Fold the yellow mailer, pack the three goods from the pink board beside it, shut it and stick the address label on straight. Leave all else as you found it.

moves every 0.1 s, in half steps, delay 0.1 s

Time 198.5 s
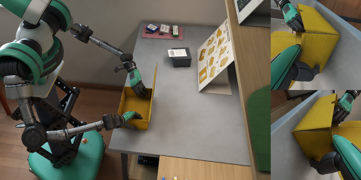C544 R501794485564577496512495599005t518540623i521559625m504560625r487561622l473561609e392749436 L510792545562577484517507598009t518449620i521425625m504425625r487425621l473425609e421745626

hold
L497544503
hold
hold
R501536498 L500546503
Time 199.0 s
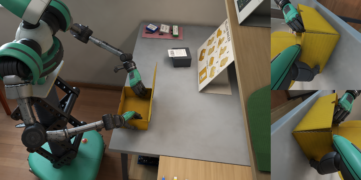C544 R501795485564577496511496599005t518540623i521559625m504560625r487561622l473561609e392749437 L509792545562577484516508598009t518449620i521425625m504425624r487426621l473425609e421745626

R501540498
R501542498 L500548503i500504500
R501546498
hold
hold
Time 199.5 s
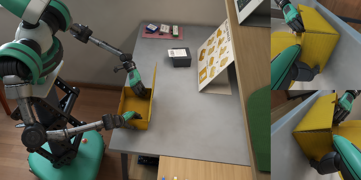C544 R501795486564577496512495599005t518540623i521559624m504560625r487561622l473561609e392749437 L509792545562577484516508598009t518449620i521425625m504425624r487426621l473425609e421745626

R503540497498496490500t499515495i499493498m501494498l500499500 L498540496508502493500t499497499i500503499r500501500
R503534497498496493500t501524489i499488496m501492497r500496499 L495530493508500499500t500499500i500501500m500501500
R503528497498494496500t501525488i499487495m501491496 L492520488507498503500t501500500i500499500m500499500r500499500l500499500
R503522497498494499500t501526487i500487495l501498500 L491512485506498505500t501501500i500498500m500498500r500498500l500498500
R504516495500494500500m500491496r501496499 L493508484505498507500t501501500i500498500m500497500r500497500l500497500
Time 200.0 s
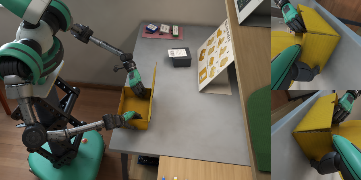C544 R500795486562578497511496599004t517540623i521558625m504559625r487560622l472561609e393749436 L508792545558580486515506599010t516450621i521425625m504425624r487426621l473424609e422745626

R503510497500496500500 L497506485504498508500t502501499i500497500m500497500r500497500l500497500
R501510496 L500506487502500510500t502506500i500494500m500494500r500494500l500495500
R501510498501498498500 L502506488503500512500t501521501i500494500m500494500r500494500l500495500
L503504490502500514500t500528501i500497500m500497500r500497500l500498500
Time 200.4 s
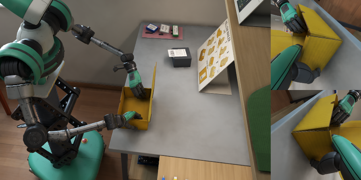C544 R501795485561579497509497600004t517540623i522558625m504559625r487560622l473560609e393748435 L507793543552585489514505599022t516457622i521421625m504421625r487422621l473420609e423745624

L503504493502500514500t499524501m500500501r500501500l500501500
Lt499510501m500503501r500503501l500503500
L501502498t499500501m500504500r500504501l499504500
Lm500504500r500504500
